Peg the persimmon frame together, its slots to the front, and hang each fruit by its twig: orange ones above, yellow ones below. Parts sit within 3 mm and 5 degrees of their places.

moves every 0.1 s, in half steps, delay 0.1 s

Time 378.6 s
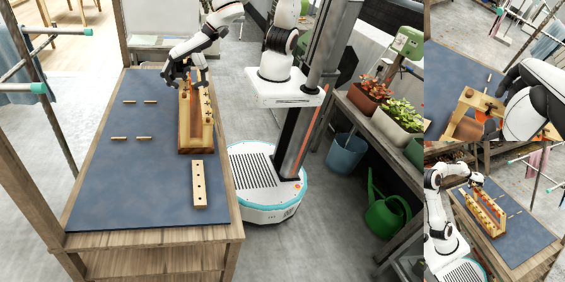C540 R484606445501599485400501502030t523529655i524600656m509562604r486557592l470555582e580501529

R508460502l500500502
R525448504
R545446507
R559444506
R561444507
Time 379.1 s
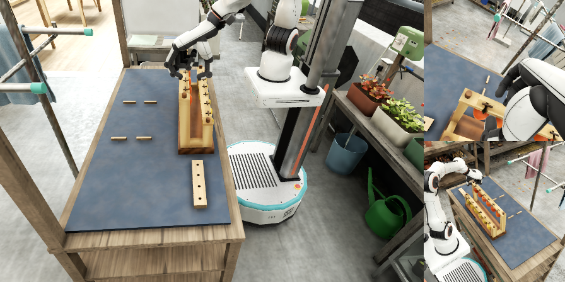C540 R491595446501599485400501503027t523533655i524600656m509562605r486557594l469555585e587500537

R559448506
R556452505
R544462505
R531474506
R516488505
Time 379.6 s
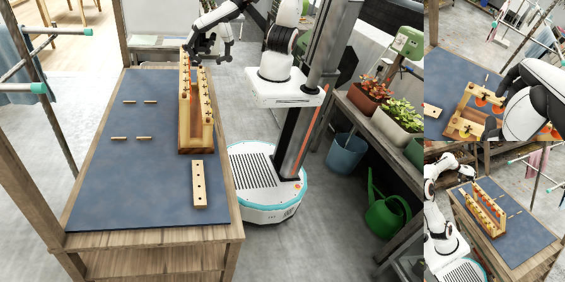C540 R505582447500599485400501503027t523533655i524600656m509562605r486557594l469555585e593501546

R505496502
hold
hold
hold
hold
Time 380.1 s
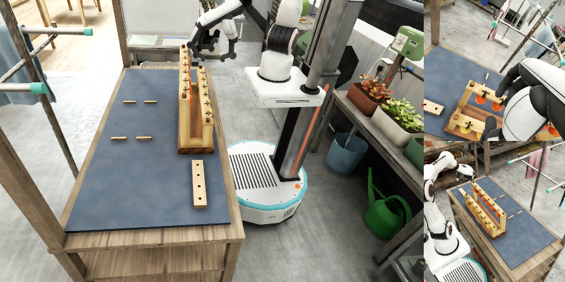C540 R506581447501599485400502502027t523533655i524600656m509562605r486557594l469555585e593501546

hold
hold
hold
hold
hold
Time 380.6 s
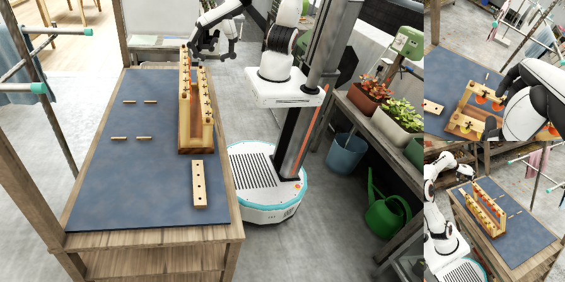C540 R506581447501599485400502502027t523533655i524600656m509562605r486557594l469555585e593501546

hold
hold
hold
hold
hold
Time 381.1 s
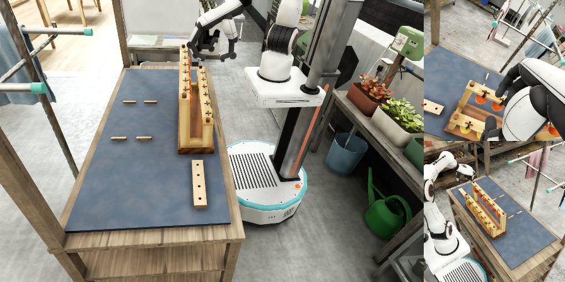C540 R506581447501599485400502502027t523533655i524600656m509562605r486557594l469555585e593501546

done
